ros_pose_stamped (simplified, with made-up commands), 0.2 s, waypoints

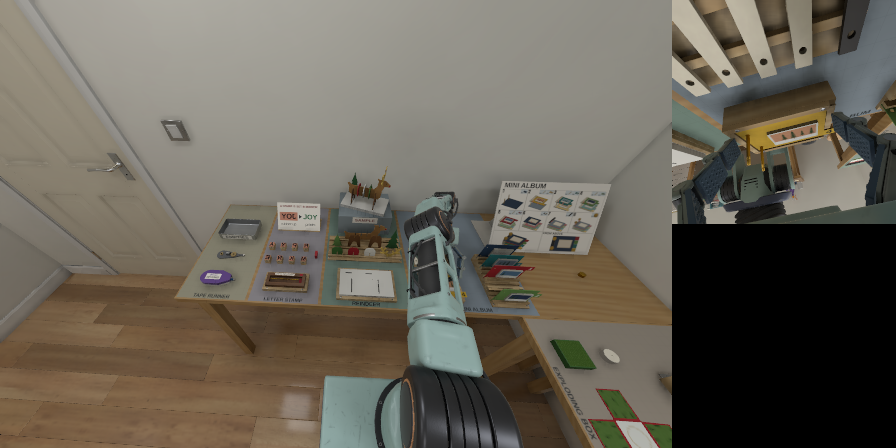R 477 -229 50, -68 1 -73, 0 -100 0, 127. Base. Camera 1 139 780, 71 3 -71, 5 -100 0
pose: {position: {x: 0.4766, y: -0.2293, z: 0.0499}, orientation: {x: -0.931, y: 0.001, z: 0.365, w: 0.003}}
gripper: {position: 0.1273}
base: {forward: 0.0000, left: 0.0000, turn_left: 0.000}

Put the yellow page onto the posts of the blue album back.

pose: {position: {x: 0.4765, y: -0.2293, z: 0.0501}, orientation: {x: -0.931, y: 0.002, z: 0.365, w: 0.001}}
gripper: {position: 0.1300}
base: {forward: 0.0000, left: 0.0001, turn_left: 0.000}
